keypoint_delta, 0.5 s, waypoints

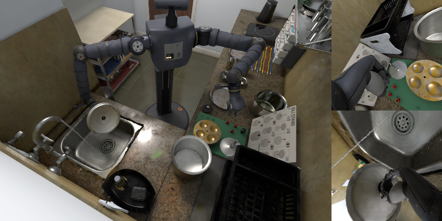R -410 907 599, 65 -42 -63, 30 91 -30, 30, tips 15 27 124, 24 70 125, 6 74 125, -10 43 56, -22 42 51. L 382 784 546, 0 100 -1, -34 0 94, 0, tips 21 -44 80, 17 -47 124, 6 -44 75, -10 -40 66, -22 -39 60. Base. Camera 1028, 1 81 59, 100 -1 0

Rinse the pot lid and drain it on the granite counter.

R512504494472503478474473491t502528490i498484496m500486496r500500500l500500500 L500500500t500500500i500499501m500500499r500500500l500500500 B500500500
